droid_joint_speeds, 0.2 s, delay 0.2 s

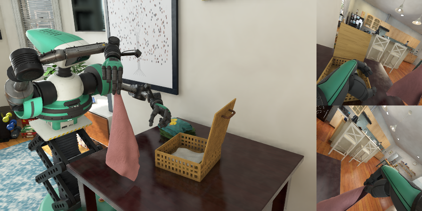R joints 143 11 -96 86 70 -115 92, 559 -47 1118, 20 -31 -93, 77 -54 35, 0, tips 16 40 125, 24 51 126, 6 46 126, -11 43 56, -22 42 51. L joints 26 64 -13 124 66 -29 68, 563 160 917, 25 -85 -46, -97 -20 -14, 36, tips 15 -21 124, 24 -72 125, 7 -72 125, -10 -40 66, -22 -39 60. Torso joints 138. Camera 1264 -603 1352, -63 71 -32, 75 66 -3

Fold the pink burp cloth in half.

[0.16, -0.02, -0.19, -0.05, 0.17, 0.18, 0.10, 0.99, 0.000, 0.000, 0.000, 0.000, 0.000, 0.000, 0.000, 0.000, 0.000, 0.000, 0.000, 0.000, 0.000, 0.000, 0.000, -0.07, -0.09, 0.02, 0.08, -0.19, -0.02, 0.24, 0.62, 0.000, 0.000, 0.000, 0.000, 0.000, 0.000, 0.000, 0.000, 0.000, 0.000, 0.000, 0.000, 0.000, 0.000, 0.000, -0.005]
